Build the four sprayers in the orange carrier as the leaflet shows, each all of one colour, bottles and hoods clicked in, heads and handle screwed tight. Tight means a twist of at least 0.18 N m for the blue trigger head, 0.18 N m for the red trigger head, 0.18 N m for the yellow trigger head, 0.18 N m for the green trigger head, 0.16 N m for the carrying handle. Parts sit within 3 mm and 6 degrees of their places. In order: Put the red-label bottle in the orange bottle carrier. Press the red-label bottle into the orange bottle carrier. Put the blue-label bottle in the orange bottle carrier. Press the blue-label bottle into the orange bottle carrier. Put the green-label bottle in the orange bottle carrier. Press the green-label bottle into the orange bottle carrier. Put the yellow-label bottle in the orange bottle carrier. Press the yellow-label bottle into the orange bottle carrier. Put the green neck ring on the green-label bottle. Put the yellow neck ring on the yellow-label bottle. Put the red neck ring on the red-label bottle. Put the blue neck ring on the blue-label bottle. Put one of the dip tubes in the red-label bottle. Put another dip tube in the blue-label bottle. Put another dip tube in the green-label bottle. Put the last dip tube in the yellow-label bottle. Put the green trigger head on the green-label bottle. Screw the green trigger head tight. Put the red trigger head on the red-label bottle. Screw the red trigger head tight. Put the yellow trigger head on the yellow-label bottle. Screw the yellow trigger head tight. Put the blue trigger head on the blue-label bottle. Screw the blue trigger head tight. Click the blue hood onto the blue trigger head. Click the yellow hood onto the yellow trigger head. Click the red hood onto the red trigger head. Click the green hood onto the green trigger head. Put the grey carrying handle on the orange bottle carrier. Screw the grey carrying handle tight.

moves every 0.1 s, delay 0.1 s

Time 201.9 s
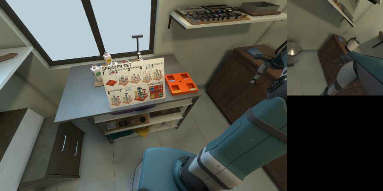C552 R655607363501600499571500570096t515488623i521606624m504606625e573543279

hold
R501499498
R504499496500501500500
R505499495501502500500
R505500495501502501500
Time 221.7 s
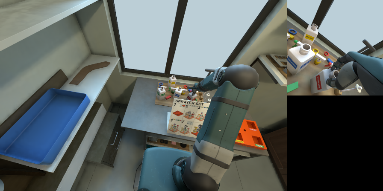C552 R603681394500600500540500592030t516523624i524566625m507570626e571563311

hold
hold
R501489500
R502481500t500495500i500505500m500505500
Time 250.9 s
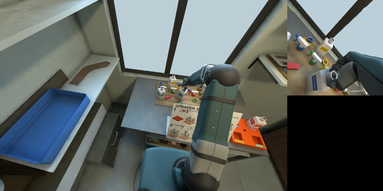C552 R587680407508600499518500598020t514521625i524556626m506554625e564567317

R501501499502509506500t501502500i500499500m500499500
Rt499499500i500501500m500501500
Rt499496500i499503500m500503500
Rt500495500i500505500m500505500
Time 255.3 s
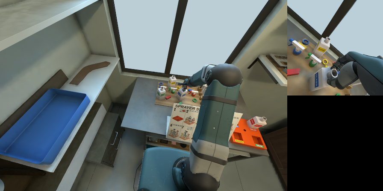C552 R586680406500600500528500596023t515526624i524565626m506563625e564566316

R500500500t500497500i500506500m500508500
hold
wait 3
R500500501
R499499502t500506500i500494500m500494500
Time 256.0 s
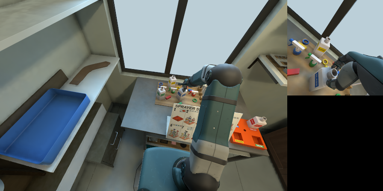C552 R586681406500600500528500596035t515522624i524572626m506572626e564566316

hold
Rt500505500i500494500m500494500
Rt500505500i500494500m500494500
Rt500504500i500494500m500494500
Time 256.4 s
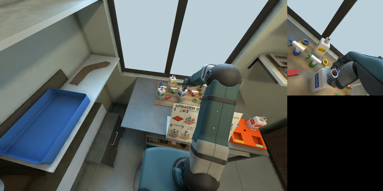C552 R586680406500600500528500596024t515527624i524566626m506566626e564566316

Rt500499500i500499500m500494500
Rt501504499i500497499m500498499
Rt501512497i499495498m500497498
Rt501517495i499493497m500496497
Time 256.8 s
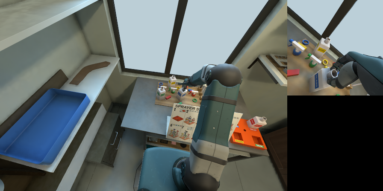C552 R586680406500600500528500596021t515527625i524563626m506561626e564566316

Ri499493498m500495497
Ri499492498m500493497
Rt502514496i498491498
hold
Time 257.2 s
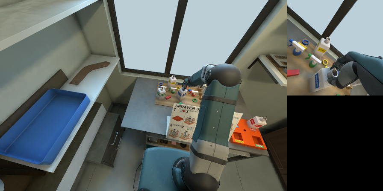C552 R586680406500600500528500596018t515530624i525563626m507562625e564566316

R500500500t502515496
hold
R500498500i499490497m499492497
R501490498t502516495
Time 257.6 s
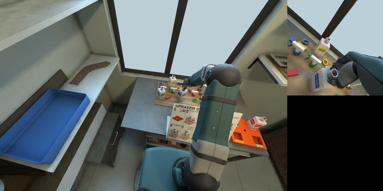C552 R586680406500600500528500596018t515529624i524563626m507562625e564566316

R503481494500501500500
R508476483500502500500
R513476471500504500500
R518475462500505500500
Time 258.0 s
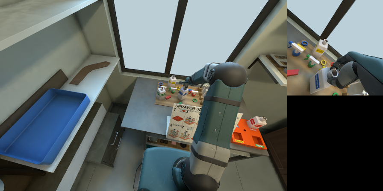C552 R587674403500600500529500596018t515529624i525562626m506562625e563561312

R521474457499506500500
R523473455499507500500
R525474455499508500500
R528476455499509500500
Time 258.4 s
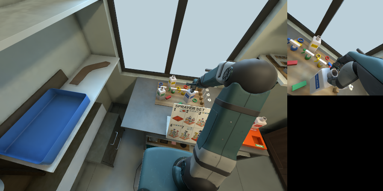C552 R595663386500600501537499593018t515530624i525562626m506562625e564550298

R531479455499510500500
R535482456499511500500
R538485458499511500500
R537489464499511500500
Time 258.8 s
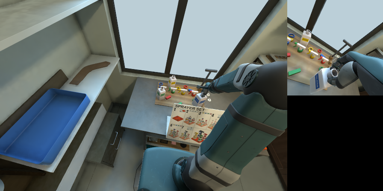C552 R607654368500600501550499587018t515530624i525562626m506562625e563542284

R534493470499510500500
R528498478499507500500
R525500483500506499500
R531501483500507499500
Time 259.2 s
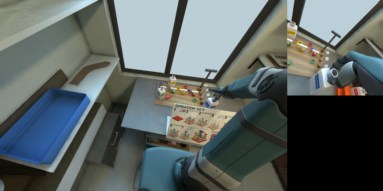C552 R620651356500600500561500579018t515530624i525562626m506562625e565540278

R539503479499509500500
R548506478499510500500
R553509480500511500500
R555512484500510500500
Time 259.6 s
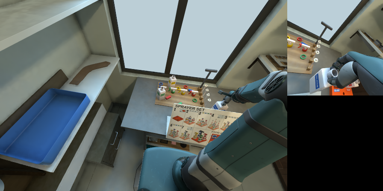C552 R635652348500600500570500571018t515530624i525562626m506562625e570542278

R556514487500509499500
R557516490500508499500
R556518493500507499500
R555518495500507499500
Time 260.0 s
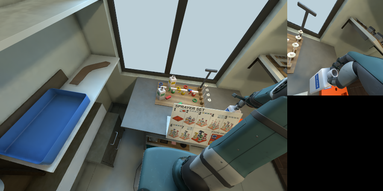C552 R658658343499600500579501561018t515530624i525562626m506562625e583549281

R551518495500506499500
R539518496500504499500t503516495i497490496m500493497
R526516497501503499500
R513510498
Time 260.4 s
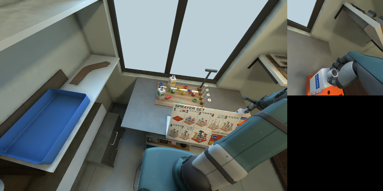C552 R677666341499600499584501554018t515529624i525562626m506562625e596560285

hold
hold
hold
R498503499501499497500
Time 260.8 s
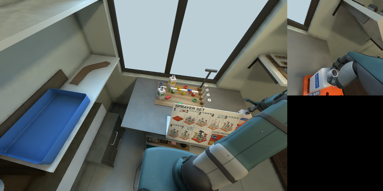C552 R681668341500600500585500553018t516529624i524562625m506561625e599562286

R495507498502499495500
R493508498503499494500
R493507498503499494500
R495507499502499496500
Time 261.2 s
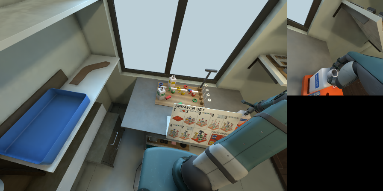C552 R679671340506600503584494554018t516529624i524562625m506561625e598561285

R497507499
R497505498
R496502497
R497501498
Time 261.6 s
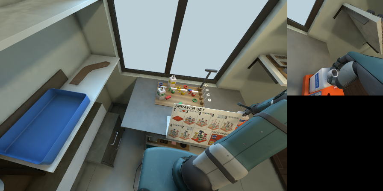C552 R678674340509599504583490554018t516529624i524562625m506561625e598562285

R499503500
R500505501
R501506501
R501504500
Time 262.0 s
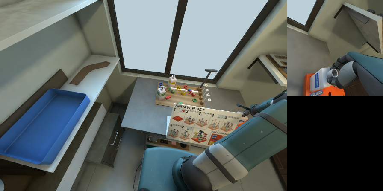C552 R677675340509599504583490554018t516529624i524562625m506561625e598562286

hold
hold
hold
R506503502498501504500
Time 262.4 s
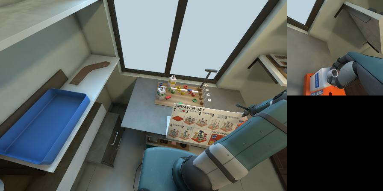C552 R677676340509599505583490554018t516529624i524562625m506561625e599563286

R511506505497501507500t501517495i499491497m500494498
R510511504497501506500
R505512502t501512497i499493498m500495498
R501508500500500501500t501504499i499498499m500498499
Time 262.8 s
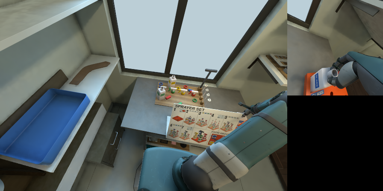C552 R680679341502600501585498553018t515529624i524562625m507562625e602566287

Rt501499500i499501500m500501500
R500500500500500500500t500497500i499503500m500503500
Rt500495500i500505500m500505500
Rt500495500i500506500m500507500
